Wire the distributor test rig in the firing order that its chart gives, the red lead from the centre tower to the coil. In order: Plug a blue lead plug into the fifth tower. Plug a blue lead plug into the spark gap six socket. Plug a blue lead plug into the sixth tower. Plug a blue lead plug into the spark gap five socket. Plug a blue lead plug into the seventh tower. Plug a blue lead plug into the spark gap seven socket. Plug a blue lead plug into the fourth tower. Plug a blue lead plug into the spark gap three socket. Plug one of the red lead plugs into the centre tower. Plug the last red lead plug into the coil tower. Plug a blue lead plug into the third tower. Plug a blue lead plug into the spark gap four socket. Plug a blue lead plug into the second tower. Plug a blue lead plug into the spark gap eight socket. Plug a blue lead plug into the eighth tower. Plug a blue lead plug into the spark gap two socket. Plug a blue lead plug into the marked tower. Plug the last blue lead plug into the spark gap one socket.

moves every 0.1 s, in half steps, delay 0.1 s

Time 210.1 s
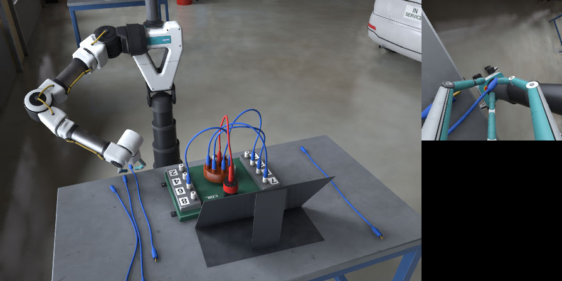C532 R405731561479581555566470569034t500476700i520511699m480512700e340641539

R502512510505502503500t500505499i495497499m506496499
R502512510t500502500i499499500m502499500
Rt500505500i496498500m504497500
Rm503498500
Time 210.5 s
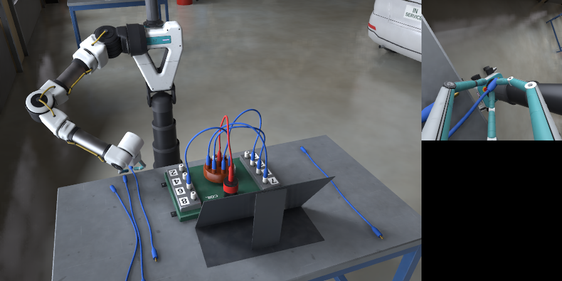C532 R405733562478579557567469568027t500480699i517510699m484510699e341642539

Rt500505500i496498500m504498500
Rt500505500i496498500m504498500
Rt500505500i496498500m504498500
Rt500501500i500501500m499500500
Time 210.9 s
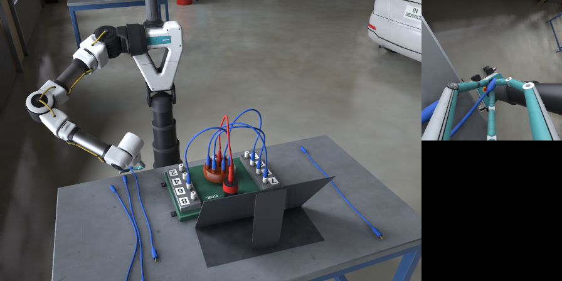C532 R405733562478579557567469568017t500486700i514508700m487508700e341642539

Rt500508497i489494496m511493496
Rt500517493i478487490m522487490
R502496501t500522490i471483486m530483485
R502486501i473484486
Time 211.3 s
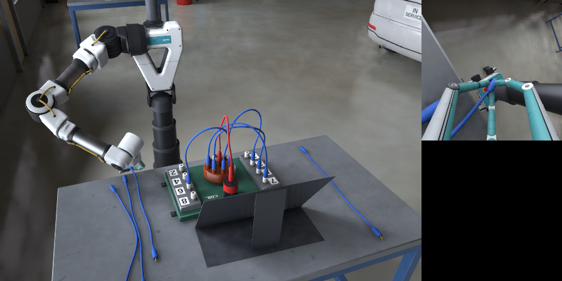C532 R405733562478579557567469568012t500489698i511507699m488507699e341642539

R501474503t500520492
R501456503i474483487
R501446503
R503454504
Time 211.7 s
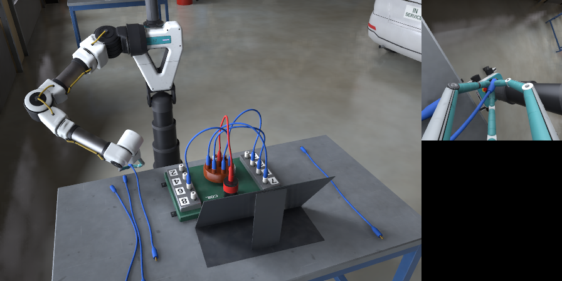C532 R405728562478579557567469568012t500490698i511507699m489507699e339640539

hold
R501488503
hold
hold
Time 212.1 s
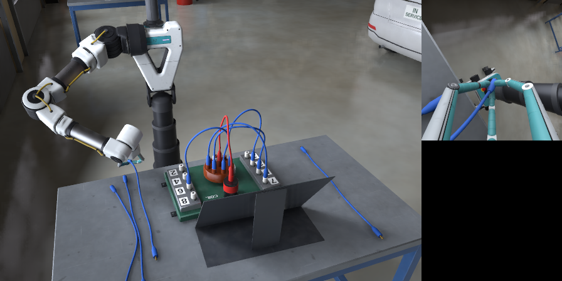C532 R405724562478579557567469568012t500490698i511507699m489507699e339639539

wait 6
Rt500519493i473484487m529482485
hold
hold
hold
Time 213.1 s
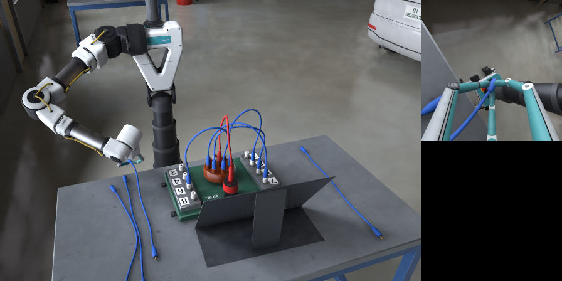C532 R405724562478579557567469568012t500489698i511507699m489507699e339639539

hold
hold
hold
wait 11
Rt499518494i473485487m530483485
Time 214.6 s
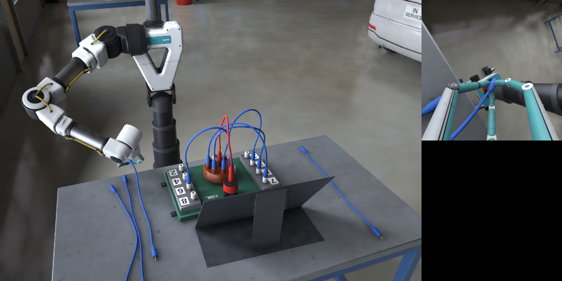C532 R405724562478579557567469568012t500489698i510507699m489507699e339639539

hold
R505494503
R516484508496500500500
R532470517489502499500e505486491
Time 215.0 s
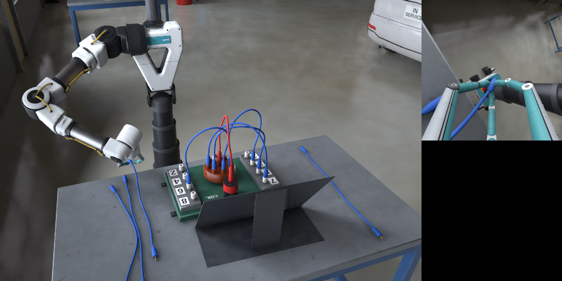C532 R405724562478579557567469568012t500489698i510507698m489507699e339639539

R554448531481504497500
R575430542477506497500
R592416549472506494500
R604412548472508494500
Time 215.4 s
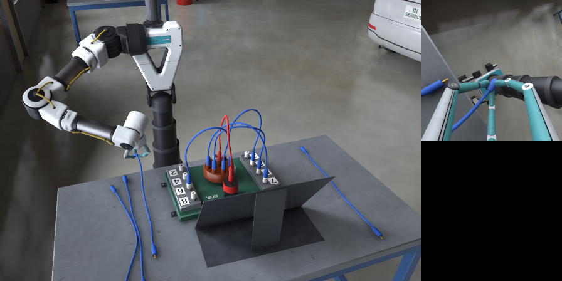C532 R414716566481585549568475569012t500489698i510507698m488506699e341637536

R611416543469508495500
R618422538469508495500
R624432532468508492500
R628440523468508492500e638476449
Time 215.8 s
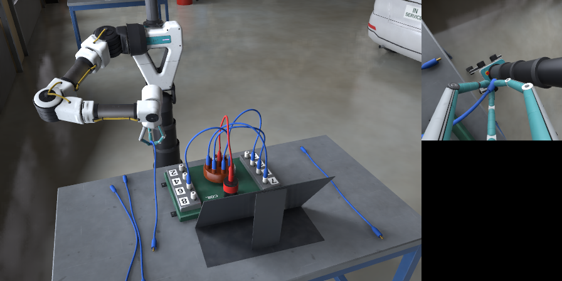C532 R433704572485593534570486570012t500489698i510507698m488506699e355635528

R632448516468510492500
R636454509469510490500
R639462503469510490500t499519492i474484487m530484484
R639466499469508490500
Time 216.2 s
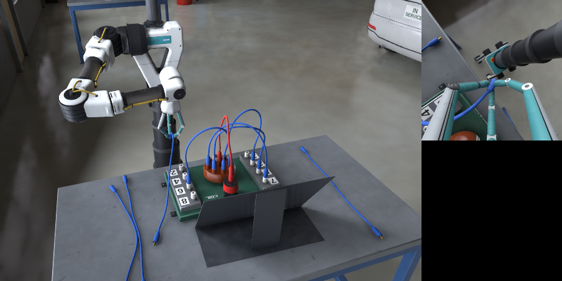C532 R455696573491598517573495568012t500489699i510507698m488506699e380631520

R640470497469508490500
R641470491468508488500
R637472484468510488500
R634472474468510488500
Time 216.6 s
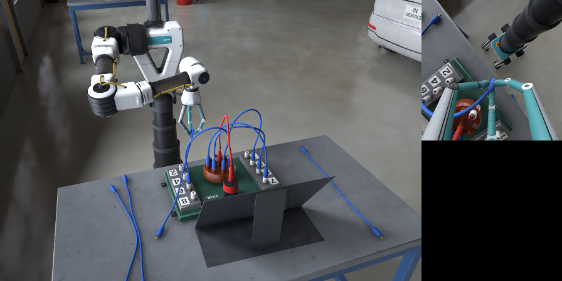C532 R478691570497600500576503565012t500488698i511506698m489506698e406626520

R627474461468508488500
R621478446468508488500
R608480428468508488500
R596486413469508486500
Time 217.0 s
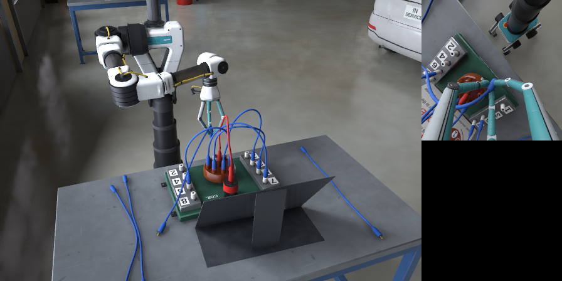C532 R501687560503598481580509559012t500488698i511506698m489506698e427617524

R579490402469508486500
R564498400473506488500t499519493i473486487m528484486
R546510413478506491500
R530520435486504493500
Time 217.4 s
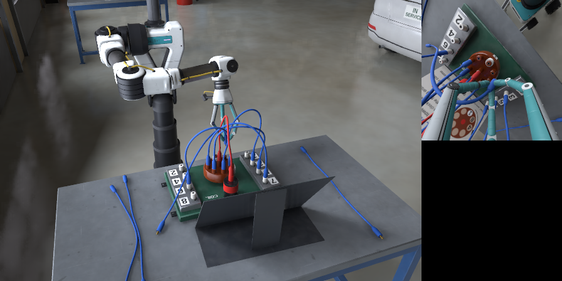C532 R512686545508594467583512554012t500488698i511506698m489506698e430614525

R517524459
R508522477
R503514490
hold
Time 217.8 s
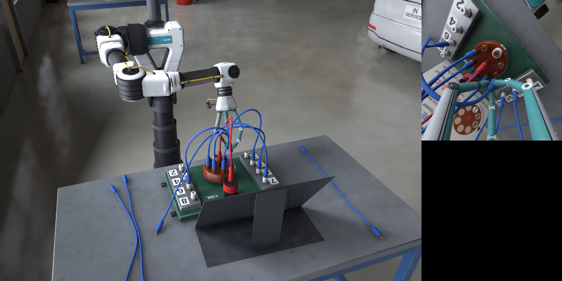C532 R516690537509592463584513553012t500488698i511506698m490506698e429615525

hold
R501498503497500501500
hold
hold
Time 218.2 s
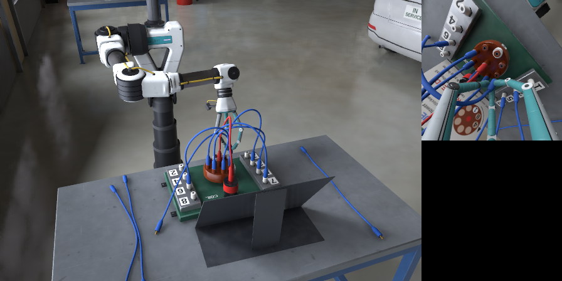C532 R515690537510592462584513553012t500488698i511506698m490506698e429615525

hold
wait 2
Rt499519493i472486487m527483486
R503502504501500503500
R503506504502502508500e515494506
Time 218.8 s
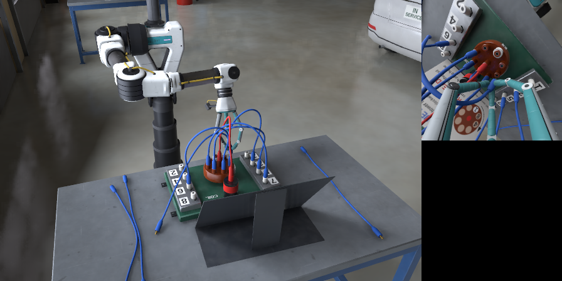C532 R515690537509592462584513552012t500488698i511506698m489506698e430615525

R504512505502504513500
R505514503503506515500
R505514503501504514500
R504514500502502510500
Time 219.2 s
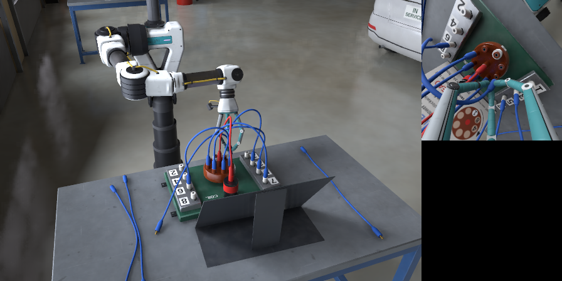C532 R515692537504593463584517551012t500488698i510506698m489506698e433614526

R505512498
R505512496
R505512498
R503512499
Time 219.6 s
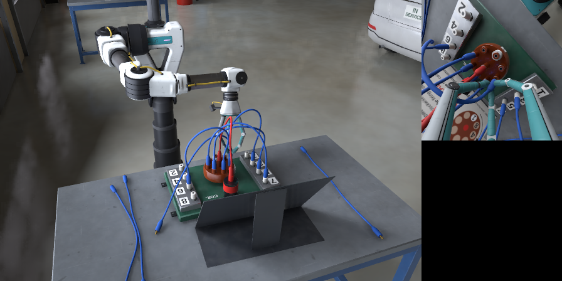C532 R516694537499593464584520550011t500488698i510506698m489506698e435615528

R502510501
hold
R502504501
hold
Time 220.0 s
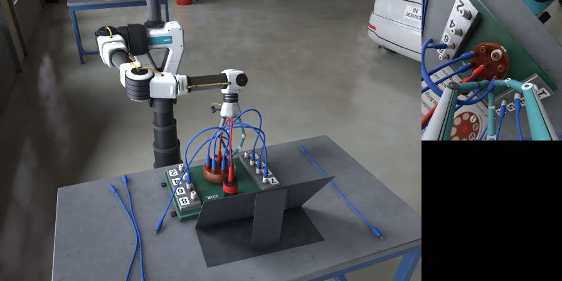C532 R516696537499593464584520551011t500488698i510506698m489505698e436616528

hold
Rt499520493i474485487
Rt499525490i468482482m534481482
R501500503498500499500t499526489i466481481m535481481
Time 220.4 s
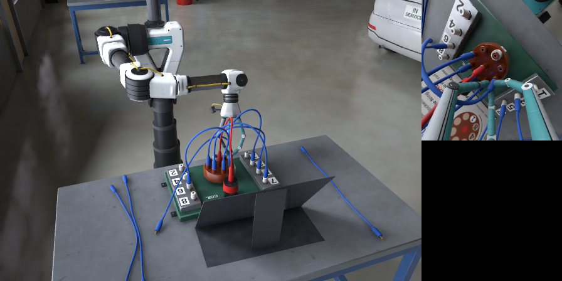C532 R516696536499593464584520551011t500488698i510506698m489505698e436616528

R500506504496500498500t499526489
R500514504t499526489m535480481
R502520505t499526489
R502524505
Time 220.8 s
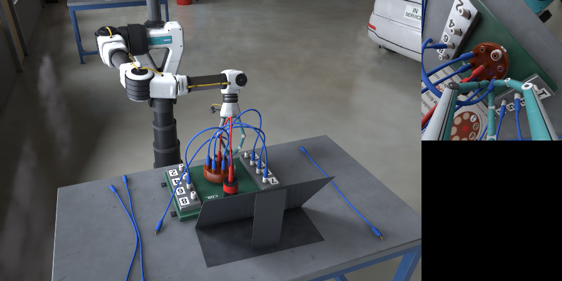C532 R516696537500593462584520550011t500488698i510506698m489505698e436616528

R503526504
R501530503t499526489i468482483m536482481
R501530503t500529488i468482483m536483482
R501524503
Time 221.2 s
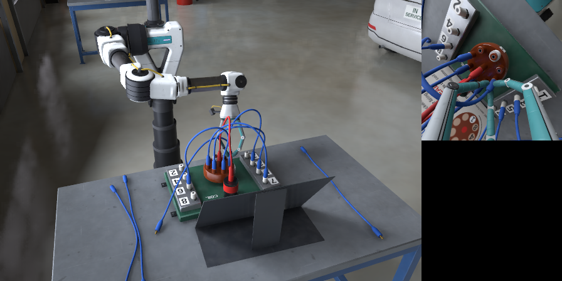C532 R516699537500592462584520550011t500488698i509505697m488504698e436618528

R501518503
R502512501
R502504501
R501496498
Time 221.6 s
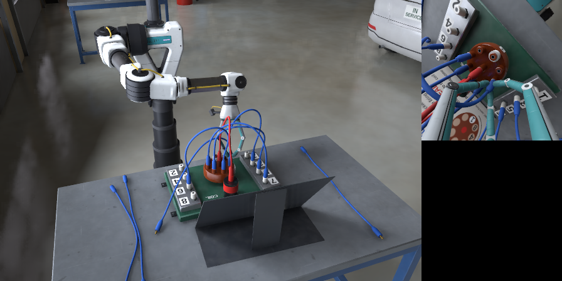C532 R516699537500592462584520550011t500488698i509505697m488504698e436618528

R500494500
hold
Rt500528488i467480481m535481481
hold
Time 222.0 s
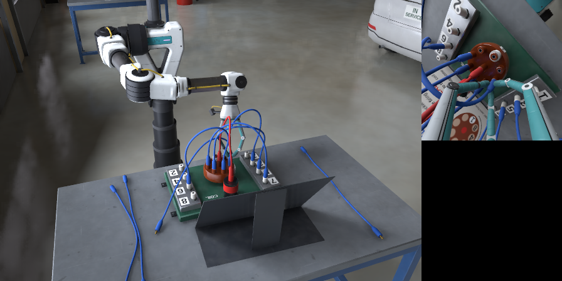C532 R516698537500593462584520550011t500488698i509506698m488505698e436618528

hold
Rt500514495i482489492m519490492
Rt500500501i500500501m500500501
R502498501t500499500i501500500m499500500
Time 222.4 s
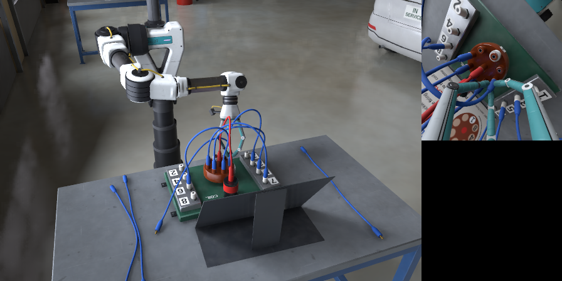C532 R516698537500593462584520550012t500488698i510506698m488505698e436618528

R502500501t500499500i501501500m499501500
Rt500499499i501501499m499501499
Rt500498499i501501499m498501499
Ri501501500m498501500
Ri501501500
hold
Rt500498501i502501500m499501500
R500494509t500497502i503501501m499502501
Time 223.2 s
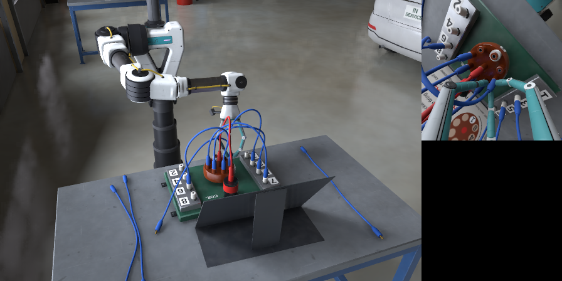C532 R516698537500593462584520550020t500484698i513509698m484507698e436618528

R500486518i503501501
R498476533t500498501
R493466551499498502500m500501500
R476464553496496503500t500494500i505503500m495503500
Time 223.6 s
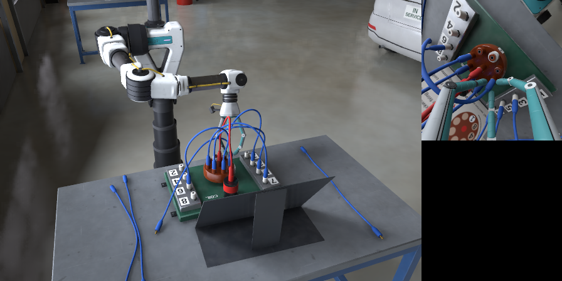C532 R516696540500593462584520550026t500481700i516510699m483509699e436617528

R450470544494494506500t500494500i506503500m495503500
R418484522491490509500
R389500500487488511500
R372510484485484512500e421496465
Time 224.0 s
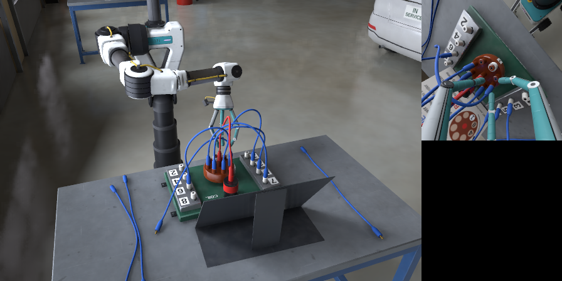C532 R507692545499591459581524553038t500475700i522513699m478512699e435614527

R363514477484484514500e414496466
R360516473484484514500e412492469
R360518469484484517500e411484471
R365518460484484517500e409478475
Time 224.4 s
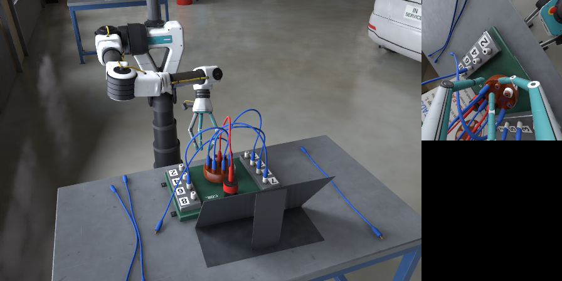C532 R485694541498587450574535557038t500475700i522513699m478512699e422613522

R371520450483484518500e408472476
R381518435483486518500
R390520421483486518500
R405520407484486517500
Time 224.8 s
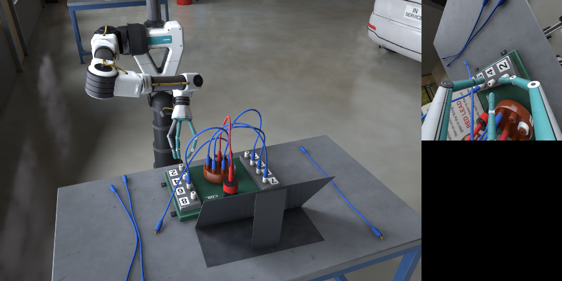C532 R463697531495581442565547560038t500475700i522513699m478512699e407609517

R418520393487486516500e404464494
R434518381489490512500
R446516372493494510500
R455516367e412474503
